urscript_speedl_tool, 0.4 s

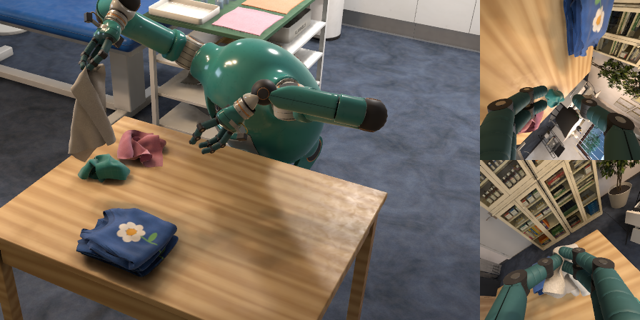R -388 797 1656, -38 53 -76, -65 43 62, 0, tips 0 -5 143, 12 6 145, -12 7 146. L -88 1008 1619, -75 64 -13, -51 -70 -49, 36, tips 0 27 145, 12 -26 146, -12 -26 146. Base. Camera 1978, 1 55 84, 100 -2 0

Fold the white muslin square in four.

speedl(in_tool([0.000, 0.000, 0.000, 0.00, 0.00, 0.00]), a=5) # right
rq_move(255) # right
set_thumb([0.000, 0.000, 0.000]) # right
set_index([0.000, 0.000, 0.000]) # right
set_middle([0.000, 0.000, 0.000]) # right
speedl(in_tool([0.000, 0.000, 0.000, 0.00, 0.00, 0.00]), a=5) # left
rq_move(182) # left
set_thumb([0.000, 0.000, 0.000]) # left
set_index([0.000, 0.000, 0.000]) # left
set_middle([0.000, 0.000, 0.000]) # left
set_base([0.000, 0.000, 0.000])
